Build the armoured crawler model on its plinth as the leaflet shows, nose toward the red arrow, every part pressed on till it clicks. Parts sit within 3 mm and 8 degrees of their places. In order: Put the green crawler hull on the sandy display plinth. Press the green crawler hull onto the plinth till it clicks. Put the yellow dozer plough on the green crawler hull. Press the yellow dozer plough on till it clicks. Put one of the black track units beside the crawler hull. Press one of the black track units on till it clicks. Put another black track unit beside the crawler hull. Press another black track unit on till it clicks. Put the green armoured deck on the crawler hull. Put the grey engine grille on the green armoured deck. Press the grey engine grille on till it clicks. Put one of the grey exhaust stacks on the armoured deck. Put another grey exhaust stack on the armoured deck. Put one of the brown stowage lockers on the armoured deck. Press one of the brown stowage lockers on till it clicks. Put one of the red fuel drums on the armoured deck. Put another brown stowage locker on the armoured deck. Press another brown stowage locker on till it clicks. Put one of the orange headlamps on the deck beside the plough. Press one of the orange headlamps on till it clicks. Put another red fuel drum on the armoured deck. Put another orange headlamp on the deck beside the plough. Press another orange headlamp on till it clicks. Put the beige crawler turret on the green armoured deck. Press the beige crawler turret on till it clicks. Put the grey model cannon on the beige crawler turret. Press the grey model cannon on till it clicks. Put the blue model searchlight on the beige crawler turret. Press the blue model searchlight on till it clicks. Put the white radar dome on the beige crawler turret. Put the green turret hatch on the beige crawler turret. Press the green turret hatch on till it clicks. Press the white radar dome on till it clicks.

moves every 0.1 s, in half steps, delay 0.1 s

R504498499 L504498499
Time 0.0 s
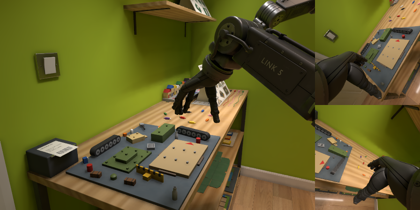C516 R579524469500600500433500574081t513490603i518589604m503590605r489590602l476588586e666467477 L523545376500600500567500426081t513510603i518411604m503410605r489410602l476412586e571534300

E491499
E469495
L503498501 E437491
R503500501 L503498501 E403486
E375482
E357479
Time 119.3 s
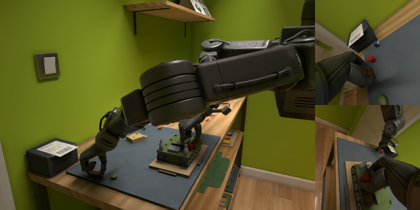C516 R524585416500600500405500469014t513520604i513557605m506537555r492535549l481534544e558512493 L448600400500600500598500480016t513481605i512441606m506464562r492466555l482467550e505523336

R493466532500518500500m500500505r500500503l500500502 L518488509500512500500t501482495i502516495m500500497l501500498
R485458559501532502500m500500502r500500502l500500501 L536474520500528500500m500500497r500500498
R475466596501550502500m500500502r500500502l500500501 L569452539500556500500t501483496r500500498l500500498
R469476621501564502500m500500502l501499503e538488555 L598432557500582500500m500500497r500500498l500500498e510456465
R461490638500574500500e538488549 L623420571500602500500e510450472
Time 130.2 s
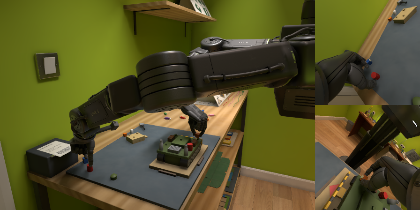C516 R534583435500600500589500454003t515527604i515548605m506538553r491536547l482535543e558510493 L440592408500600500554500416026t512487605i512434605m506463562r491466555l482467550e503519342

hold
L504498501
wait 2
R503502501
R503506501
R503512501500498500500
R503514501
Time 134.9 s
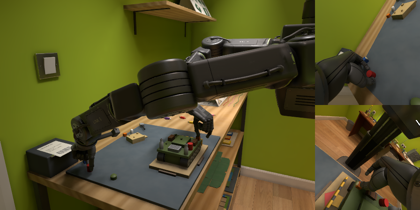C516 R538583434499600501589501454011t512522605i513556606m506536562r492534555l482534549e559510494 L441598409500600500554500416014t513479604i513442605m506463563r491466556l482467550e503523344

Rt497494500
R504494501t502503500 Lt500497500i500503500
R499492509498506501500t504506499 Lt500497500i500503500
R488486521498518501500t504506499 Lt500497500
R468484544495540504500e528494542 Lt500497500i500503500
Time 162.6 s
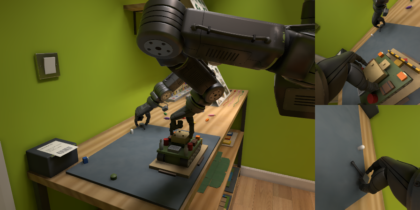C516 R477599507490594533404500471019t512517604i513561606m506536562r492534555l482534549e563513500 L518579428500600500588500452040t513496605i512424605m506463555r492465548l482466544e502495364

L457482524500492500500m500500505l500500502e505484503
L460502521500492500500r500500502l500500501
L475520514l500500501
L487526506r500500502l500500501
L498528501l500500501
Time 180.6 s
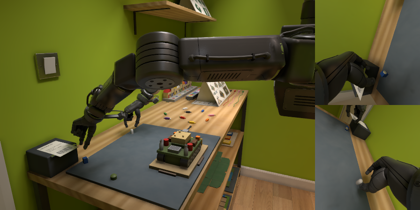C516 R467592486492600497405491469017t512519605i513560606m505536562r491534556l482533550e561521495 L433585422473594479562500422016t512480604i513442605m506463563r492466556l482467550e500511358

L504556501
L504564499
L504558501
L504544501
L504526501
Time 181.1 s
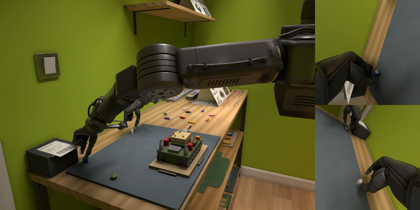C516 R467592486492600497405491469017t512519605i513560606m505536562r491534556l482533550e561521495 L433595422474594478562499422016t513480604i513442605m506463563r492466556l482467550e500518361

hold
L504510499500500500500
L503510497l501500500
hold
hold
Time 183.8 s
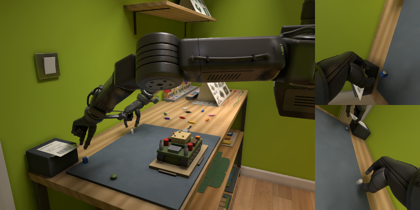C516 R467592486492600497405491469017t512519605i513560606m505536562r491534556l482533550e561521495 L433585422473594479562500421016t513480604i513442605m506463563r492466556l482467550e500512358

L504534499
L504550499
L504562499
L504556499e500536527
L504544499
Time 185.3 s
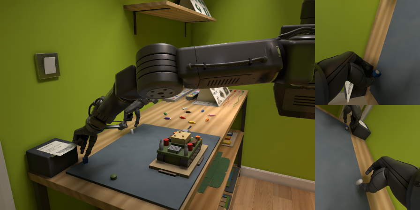C516 R467593486492600497405491469017t512519605i513560606m505536562r491534556l482533550e561522495 L433593422472594479562500421016t513480604i513442605m506463563r492466556l482467550e500517360

hold
hold
hold
hold
L504486501
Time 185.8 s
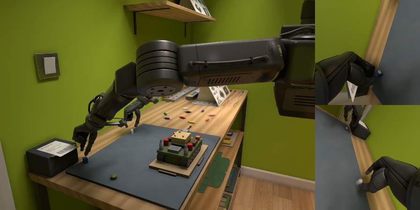C516 R467593486492600497405491469017t512519605i513560606m505536562r491534556l482533550e561521495 L433591422472594479562500421016t513480604i513442605m506463563r492466556l482467550e500515359

L504476499
L502466499499500498500
L502464499
hold
L504484501
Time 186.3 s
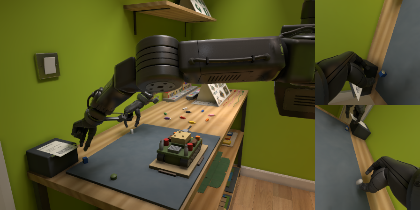C516 R467592486492600497405491469017t512519605i513560606m505536562r491534556l482533550e561521495 L433586421473594478562500421016t513480604i513442605m506463563r492466556l482467550e500513358

hold
hold
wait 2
L504502499
L504506499
L504520499e500512513
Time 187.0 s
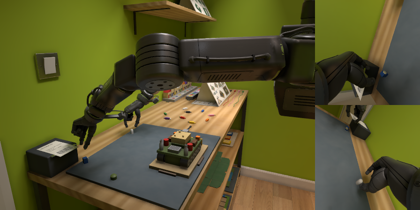C516 R467592486492600497405491469017t512519605i513560606m505536562r491534556l482533550e561521495 L433585422473594478562500421016t513480604i513442605m506463563r492466556l482467550e500512358

L504532499e499520517
L504550501e501528523
L504562499e501538525
L504556501
L504544499
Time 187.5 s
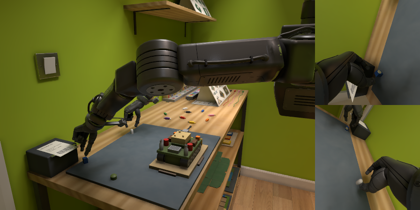C516 R467592486492600497405491469017t512519605i513560606m505536562r491534556l482533550e561521495 L433592422473594478562500421016t513480604i513442605m506463563r492466556l482467550e500516360

L504524499
hold
hold
hold
L503494497
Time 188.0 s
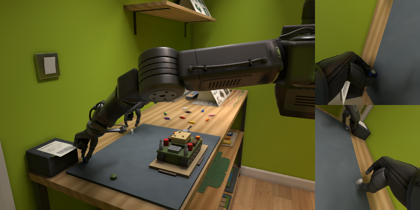C516 R467592486492600497405491469017t512519605i513560606m505536562r491534556l482533550e561522495 L433597422472594478562500421016t513480604i513442605m506463563r492466556l482467550e500519362

L504480499500500500500
L504466499
L504456499
L506464498
hold
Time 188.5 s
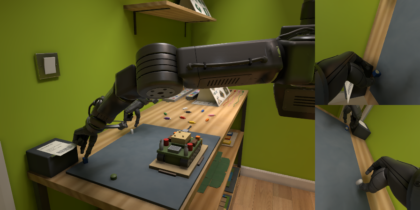C516 R467593486492600497405491469017t512519605i513560606m505536562r491534556l482533550e561522495 L433593422472594478562500421016t513480604i513442605m506463563r492466556l482467550e500516360

L504490501
hold
hold
hold
L504486499
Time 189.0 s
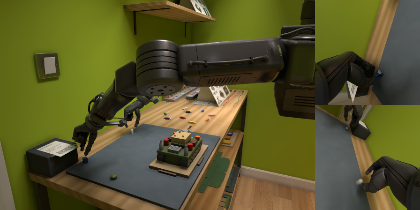C516 R467593486492600497405491469017t512519605i513560606m505536562r491534556l482533550e561522495 L433591422472594478562500421016t513480604i513442605m506463563r492466556l482467550e500515359

L504476499
L502466499
L502466499
L502474499499500498500
hold
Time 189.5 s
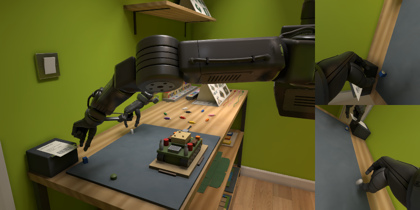C516 R467592486492600497405491469017t512519605i513560606m505536562r491534556l482533550e561521495 L433586421472594478562500421016t513480604i513442605m506463563r492466556l482467550e500513358

L504492501
hold
hold
hold
L504516499
L504536501503498501500e498522520
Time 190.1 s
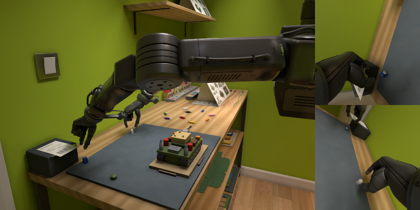C516 R467592486492600497405491469017t512519605i513560606m505536562r491534556l482533550e561522495 L433585422473594478562499421016t513480604i513442605m506463563r492466556l482467550e500512358

L504556501e500530525
L503564501e502538527
L504558499500500500500
L504544499
L504526499
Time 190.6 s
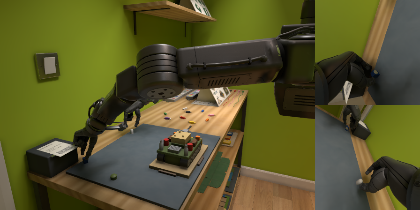C516 R467592486492600497405491469017t512519605i513560606m505536562r491534556l482533550e561521495 L433596422473594479562500422016t513480604i513442605m506463563r492466556l482467550e500517361

hold
hold
hold
L503494497
L504480499500500500500
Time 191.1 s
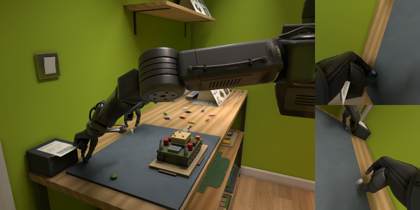C516 R467592486492600497405491469017t512519605i513560606m505536562r491534556l482533550e560522495 L433597422472594479562501422016t513480604i513442605m506463563r492466556l482468550e500519362

L504464499
L504454499
L506462498
L506478500
hold
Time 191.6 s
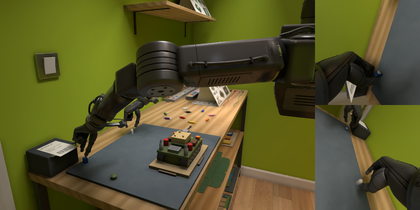C516 R467592486492600497405491469017t512519605i513560606m505536562r491534556l482533550e561521495 L433591422472594479562501422016t513480604i513442605m506463563r492466556l482467550e500516359

hold
hold
hold
L504486499
L504476499
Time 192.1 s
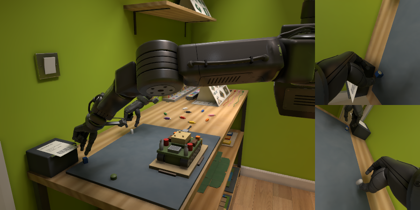C516 R467592486492600497405491469017t512519605i513560606m505536562r491534556l482533550e561521495 L433591422473594479562501422016t513480604i513442605m506463563r492466556l482467550e500515359

L504466499499500498500
L504466499
L504472499
hold
hold
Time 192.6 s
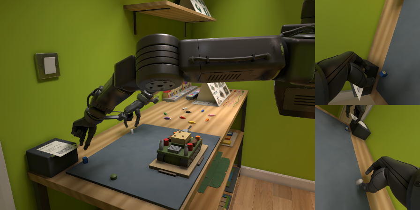C516 R467592486492600497405491469017t512519605i513560606m505536562r491534556l482533550e561521495 L433585422473594479562500422016t513480604i513442605m506463563r492466556l482467550e500512358

hold
hold
L502516499
L503536501e502520518
L503556501e500532527
L504566501
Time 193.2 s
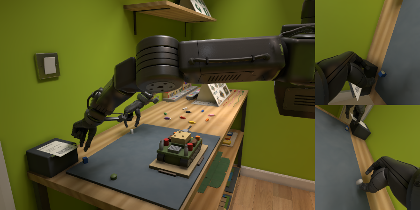C516 R467592486492600497405491469017t512519605i513560606m505536562r491534556l482533550e561521495 L433588422473594479562500422016t513480604i513442605m506463563r492466556l482467550e500513358

L504558499
L504544499
L504524499501502502500
hold
hold
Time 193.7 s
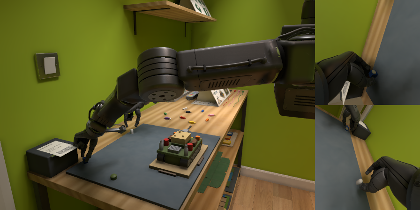C516 R467592486492600497405491469017t512519605i513560606m505536562r491534556l482533550e561521495 L433597422473594479562500421016t513480604i513442605m506463563r492466556l482467550e500519362

hold
L504494499
L504480499
L504466499500500500500
L504456499
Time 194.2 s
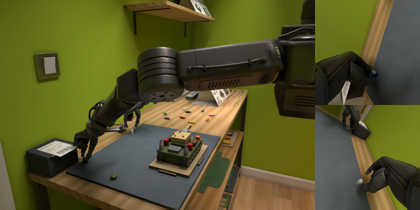C516 R467593486492600497405491469017t512519605i513560606m505536562r491534556l482533550e561522495 L433596422473594479561500421016t513480604i513442605m506463563r492466556l482467550e500519361

L506462498
hold
hold
hold
hold
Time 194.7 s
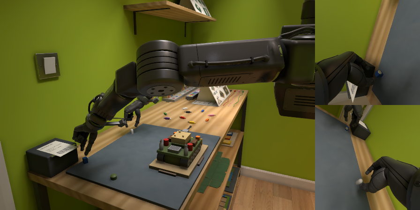C516 R467592486492600497405491469017t512519605i513560606m505536562r491534556l482533550e561521495 L433591422472594479561501421016t513480604i513442605m506463563r492466556l482467550e500515359

L504486499
L504476499
L504466499
L504464499499500498500
Le497484505
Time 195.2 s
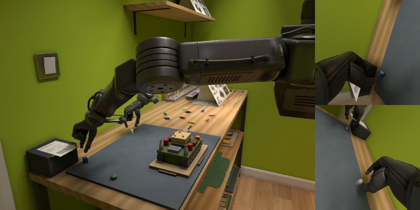C516 R467592486492600497405491469017t512519605i513560606m505536562r491534556l482533550e561521495 L433587422472594479561501421016t513480604i513442605m506463563r492466556l482467550e500514358

L504484501
hold
L503496501
hold
hold
L504516499500498500500
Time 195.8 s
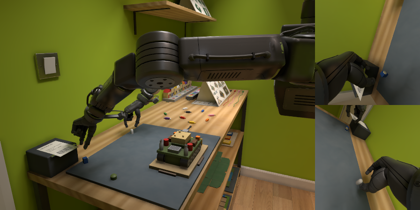C516 R467592486492600497405491469017t512519605i513560606m505536562r491534556l482533550e561521495 L433585422473594479561500421016t513480604i513442605m506463563r492466556l482467550e500511358

L504536499
L504556499
L502564499
L504558501
L504544501
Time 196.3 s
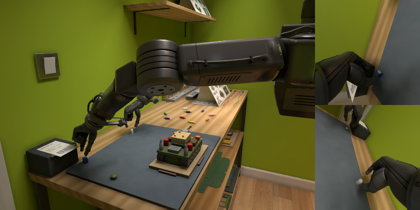C516 R467592486492600497405491469017t512519605i513560606m505536562r491534556l482533550e561521495 L433592421474594479562500422016t513480604i513442605m506463563r492466556l482467550e500516360

L504526499
hold
hold
hold
L504494499500500500500
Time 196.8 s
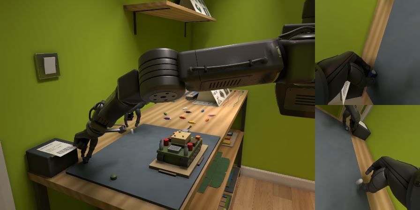C516 R467592486492600497405491469017t512519605i513560606m505536562r491534556l482533550e561522495 L433597422473594479562500422016t513480604i513442605m506463563r492466556l482468550e500519362

L504480499
L504464499e498472494
L504454499e498468494
L506462498e499478496
hold
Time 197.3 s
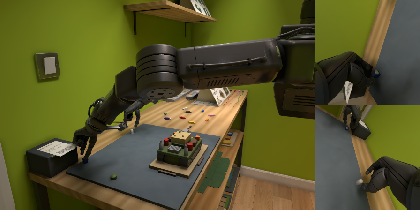C516 R466593486492600497405491469017t512519605i513560606m505536562r491534556l482533550e561522495 L433593422473594479562500422016t513480604i513442605m506463563r492466556l482467550e500516360

hold
hold
hold
L504486501
L504474499
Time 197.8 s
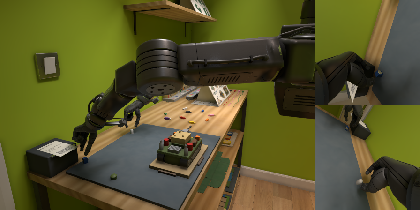C516 R467593486492600497405491469017t512519605i513560606m505536562r491534556l482533550e561521495 L433591422473594479562500422016t513480604i513442605m506463563r492466556l482467550e500515360

L504464499
L504464499
L504474499
hold
hold
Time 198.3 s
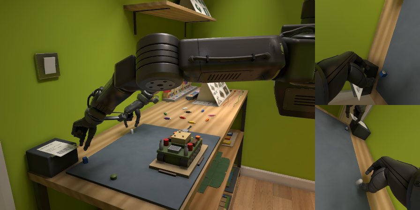C516 R467592486492600497405491469017t512519605i513560606m505536562r491534556l482533550e561521495 L433586421473594479562500422016t513480604i513442605m506463563r492466556l482467550e500512358

hold
hold
L504516501499500498500
L504536501
L504556501
L503564501
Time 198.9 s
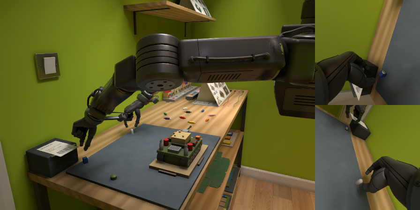C516 R467592486492600497405491469017t512519605i513560606m505536562r491534556l482533550e561521495 L433587422473594479562500422016t513480604i513442605m506463563r492466556l482467550e500513358

L503558501
L504544501e503528522
L504524499e502512518
Le501508510
L503510497
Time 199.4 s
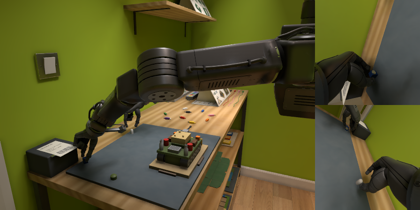C516 R467592486492600497405491469017t512519605i513560606m505536562r491534556l482533550e561521495 L433597422473594479562500422016t513480604i513442605m506463563r492466556l482467550e500519362

hold
hold
L503494497
L504480499500500500500
L504466499
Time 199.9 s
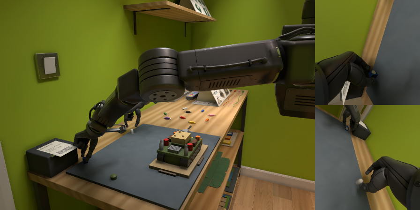C516 R467592486492600497405491469017t512519605i513560606m505536562r491534556l482533550e561522495 L433597422473594478562500422016t513480604i513442605m506463563r492466556l482467550e500519362

L504456499
L506462498
hold
L504490501
hold
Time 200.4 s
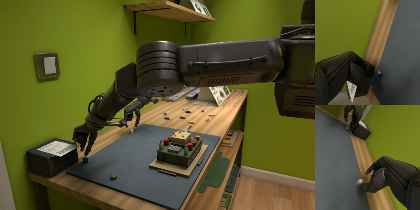C516 R467592486492600497405491469017t512519605i513560606m505536562r491534556l482533550e561521495 L433591422472594479562500422016t513480604i513442605m506463563r492466556l482467550e500515359

hold
hold
L504486499
L504476499
L504466499e498480501
